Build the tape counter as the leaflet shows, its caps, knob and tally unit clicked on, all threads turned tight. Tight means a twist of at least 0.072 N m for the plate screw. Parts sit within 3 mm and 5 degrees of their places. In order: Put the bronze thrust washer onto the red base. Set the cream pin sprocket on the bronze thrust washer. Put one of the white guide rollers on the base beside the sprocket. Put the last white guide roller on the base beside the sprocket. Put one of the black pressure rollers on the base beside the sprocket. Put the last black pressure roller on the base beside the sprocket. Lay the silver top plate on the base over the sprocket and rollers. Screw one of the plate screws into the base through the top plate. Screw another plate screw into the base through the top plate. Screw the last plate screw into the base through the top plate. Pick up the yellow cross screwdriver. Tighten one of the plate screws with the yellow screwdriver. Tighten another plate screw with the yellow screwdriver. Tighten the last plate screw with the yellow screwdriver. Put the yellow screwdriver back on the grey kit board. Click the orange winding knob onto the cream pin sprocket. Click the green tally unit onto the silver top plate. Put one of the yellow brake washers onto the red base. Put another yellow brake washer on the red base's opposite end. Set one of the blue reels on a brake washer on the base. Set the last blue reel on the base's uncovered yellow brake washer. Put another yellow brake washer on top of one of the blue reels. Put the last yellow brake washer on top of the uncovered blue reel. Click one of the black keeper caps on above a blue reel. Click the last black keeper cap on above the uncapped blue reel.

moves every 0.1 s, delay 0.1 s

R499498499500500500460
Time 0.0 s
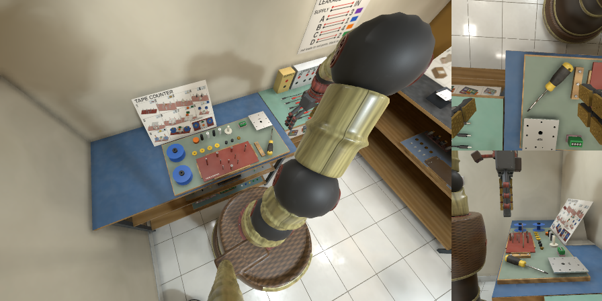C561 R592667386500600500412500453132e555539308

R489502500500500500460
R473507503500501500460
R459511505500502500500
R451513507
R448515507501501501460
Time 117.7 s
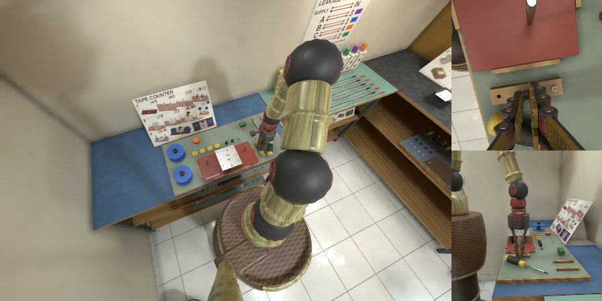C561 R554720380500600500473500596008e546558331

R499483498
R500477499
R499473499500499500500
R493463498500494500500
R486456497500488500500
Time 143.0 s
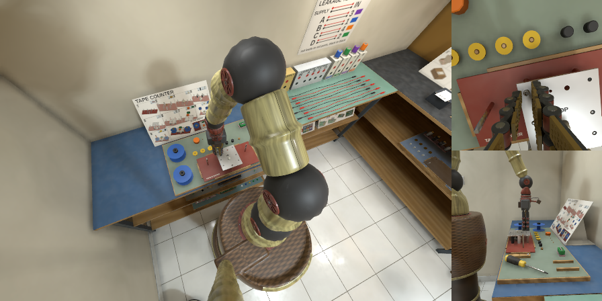C561 R489707365500600500597500522014e514549315

R501499499500500500500
hold
hold
hold
R501498500500504500500
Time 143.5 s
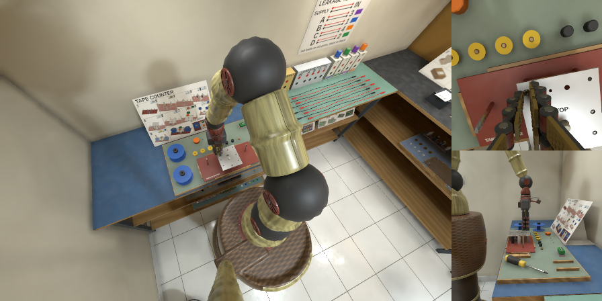C561 R489707364500600500597500522008e513549315

R500498500500525500497
R498498500500547500500
R498499500500557501500
R498499501501559501500
R499498502501559500500
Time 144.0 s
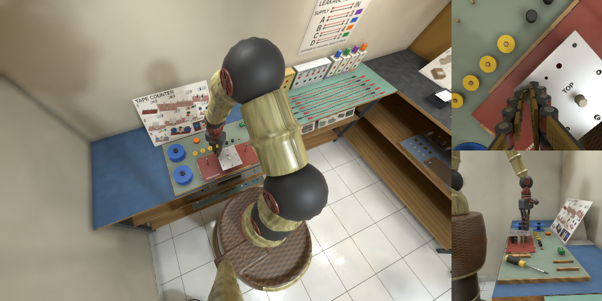C561 R488707365500600501583500444008e513549315

R499498502500559500500
R500498502500560501500
R501498503500560501500
R502498503500559500500
R502498502500559500500
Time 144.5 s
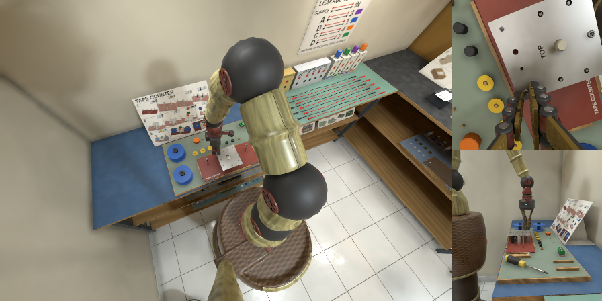C561 R487707366500600500486500401008e513550316

R503498502500559500500
R503498502500559500500
R504498501501559500500
R504498500501559500500
R504498500500559500500
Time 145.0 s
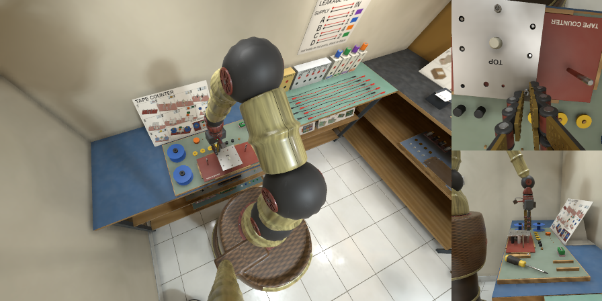C561 R488707367500600501405500470008e513550316

R504498499500560500500
R504498498500560500500
R504498497500559500500
R503498497500559500500
R503498496500559500500
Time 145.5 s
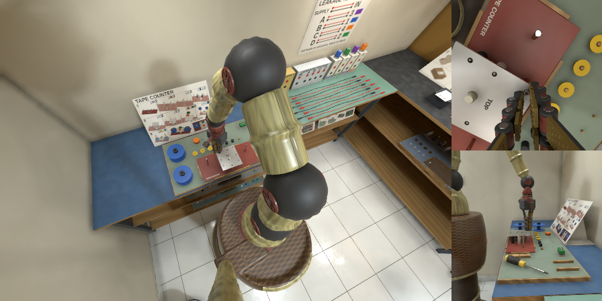C561 R490707367500600501432499573008e514550316

R502498496500559500500
R501498496500559500500
R500498496500559500500
R500499496500559501500
R499499496500559501500
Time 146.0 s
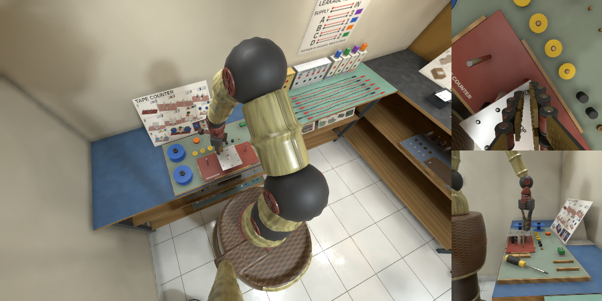C561 R490707366500600501536499593008e514549315

R499499497500555500500
R499499498500535500500
hold
hold
hold
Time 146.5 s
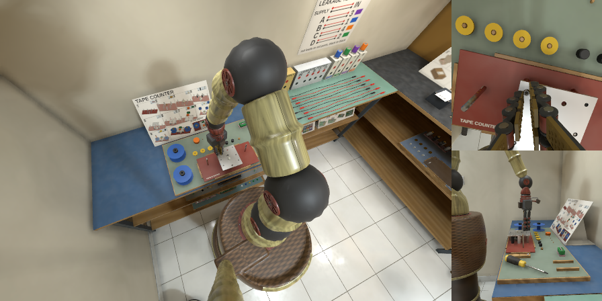C561 R490707365500600501579499562008e514549315

R501499500500500500506
hold
hold
hold
R501499499
hold
